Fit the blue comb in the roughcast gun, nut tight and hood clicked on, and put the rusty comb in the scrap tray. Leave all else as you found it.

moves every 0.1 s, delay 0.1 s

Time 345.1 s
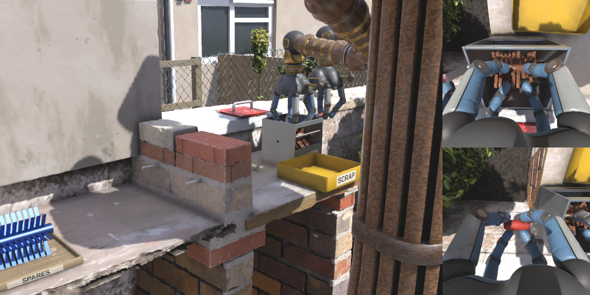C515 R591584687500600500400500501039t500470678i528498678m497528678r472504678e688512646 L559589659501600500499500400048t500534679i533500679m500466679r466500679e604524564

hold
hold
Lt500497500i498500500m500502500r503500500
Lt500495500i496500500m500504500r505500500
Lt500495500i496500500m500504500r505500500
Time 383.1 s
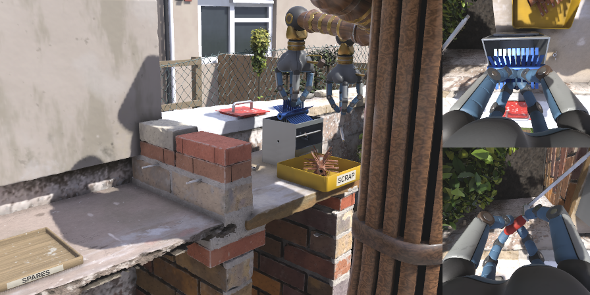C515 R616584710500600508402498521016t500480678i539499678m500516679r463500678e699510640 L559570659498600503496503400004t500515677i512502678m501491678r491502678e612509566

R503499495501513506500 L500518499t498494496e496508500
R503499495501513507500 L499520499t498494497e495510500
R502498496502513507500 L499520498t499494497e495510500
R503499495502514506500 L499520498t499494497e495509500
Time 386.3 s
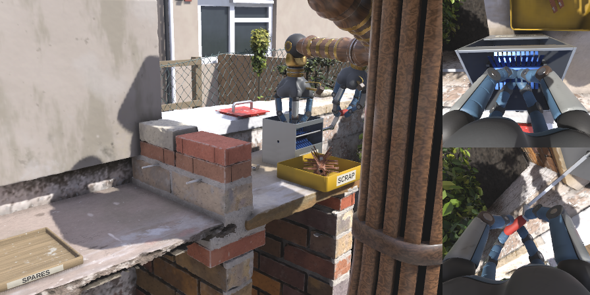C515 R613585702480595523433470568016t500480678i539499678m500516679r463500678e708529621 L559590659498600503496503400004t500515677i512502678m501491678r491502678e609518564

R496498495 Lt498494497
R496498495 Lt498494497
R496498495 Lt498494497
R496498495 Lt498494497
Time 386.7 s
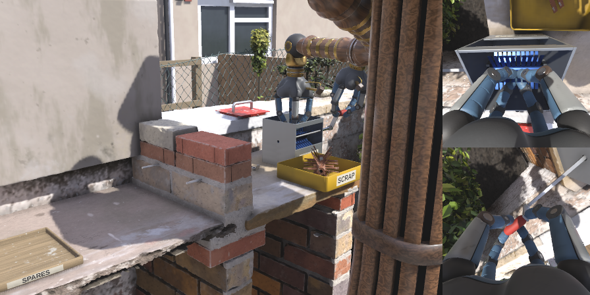C515 R612585700480595523433470568016t500480678i539499678m500516679r463500678e708529621 L559590659498600503496503400004t500515677i512502678m501491678r491502678e609518564

R495498495 Lt498494497
R495498495 Lt498494497
R496499495 Lt498494497
R496499495 Lt498494497
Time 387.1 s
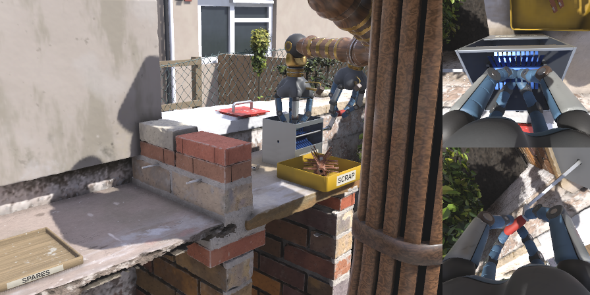C515 R610585699480595523433470568016t500480678i539499678m500516679r463500678e707530621 L559590659498600503496503400004t500515678i512502678m501491678r491502678e609518564

Lt498494497
Lt498494497
Lt498494497
Lt498494497
L499500498t499495497i488494493m501522485r523501484
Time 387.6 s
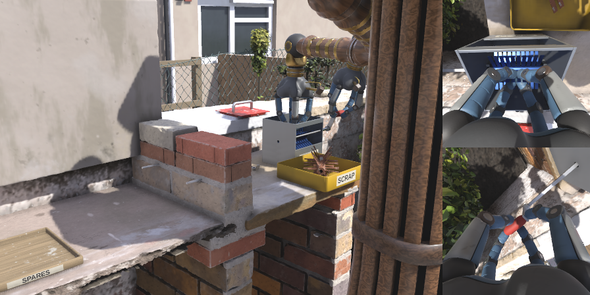C515 R609585698480595523433470568016t500480678i539499678m500516679r463500678e707530621 L559590659498600503496503400004t500515678i512502678m501491678r491502678e609518564

Lt500498499i495496498m500509495r509500495
Lt500501500i501500500m500499500r499500500
Lt500501500m500499500r499500500
Lt500502500i502499500m500499500r499500500
Lt500502500i502499500m500499499r499500499
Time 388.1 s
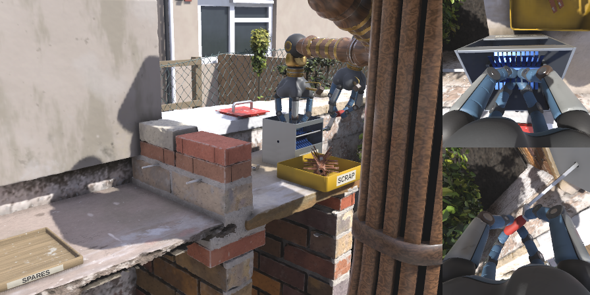C515 R609585698480595523433470568016t500480678i539499678m500516679r463500678e707530621 L559590659498600503496503400009t500517678i513503678m500489679r488501679e609518564

Lt500505500i506499500m500495499r495500499
Lt500512501i513498500m500487500r487500500
Lt500509501r487499501
Lt500504501i507498501m500491501r491499501
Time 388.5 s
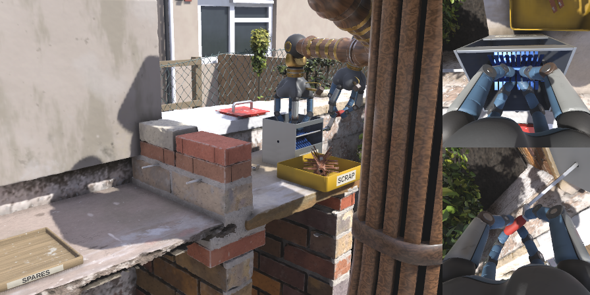C515 R609585698480595522433470568016t500480678i539499678m500516679r463500678e707530621 L559591659498600503496503400025t500526678i522502678m500481678r481501678e609518564

L500498499t500497500i499499501m500498501r499499500
L500493499t500498499i498499499m500502499r504499498
R499498498 L500486498t500494497i491500496m500510496r511500496
R498498496e501498501 L500478497t500499500i499500500m499500500r499500500
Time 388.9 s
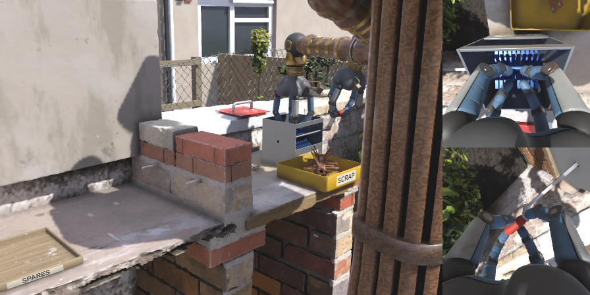C515 R609585698480595523433470568016t500480678i539499678m500516679r463500678e707530621 L559588659498600503496503400026t500524678i522500677m500479677r480500677e609517564

R496498494 L500472497t500495499i494500498m500506498r505500498
R493498492 L498468496t500491496i488500494m500511494r511500494e504485504
R490498490 L496465494t500501501i502500502m500497502r497500502e504484504
R489498489 L489468488501500501500t500501501i501500501m500498501r498500501e505488501
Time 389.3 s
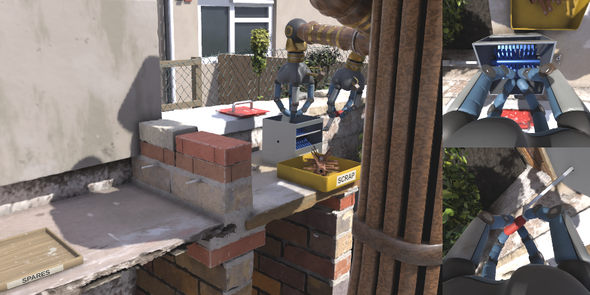C515 R607585696480595523433470568016t500480678i539499678m500516679r463500678e707530622 L559576658498600504496504400011t500517675i514500674m500487674r487500674e611512565

R489499489 L481473482502500503500t500505504i508500505m500491505r491500505
R488498490497499498500 L472487476503500505500i505500502
R486497493494500495500 L466503472506499506500t500501501m500496502r496500502
R484497496492500492500 L463511471507499507500e503527479
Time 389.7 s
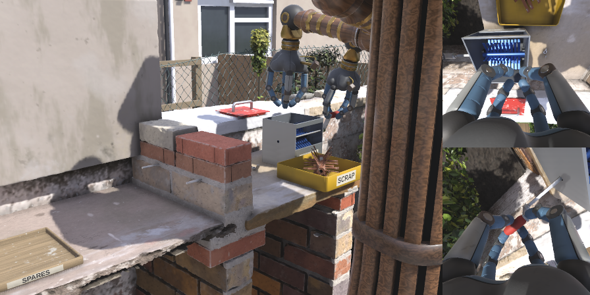C515 R602585692483597520432474569016t500480678i539499678m500516679r463500678e704531624 L549567650493599509496508400025t500523679i522500679m500478679r479500679e614512562

R484497497490500491500 L462513471507499508500e502528478
R484496497490500491500 L467518473506499507500e499529478
R483497497490500491500 L474524475504499506500e497530478
R483497497490499490500 L482532479502499504500e495527481
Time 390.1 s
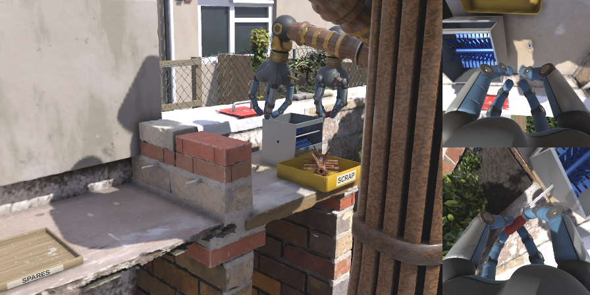C515 R596584690496600506430493571016t500479678i539499678m500516679r463500678e692525637 L533575638483597519495518402025t500522679i523500679m500478679r478500679e615524551

R483497496490499491500 L487540482501500501500e494524484
R486498497492500493500e471486520 L491543484e493523485
R490498497495500494500t501512494i480501492m500477485r519500492e479485516 L493543485e492522485
R496497498497500497500t500505498i492501497m500491495r508500497e489490509 L495536488e493517488
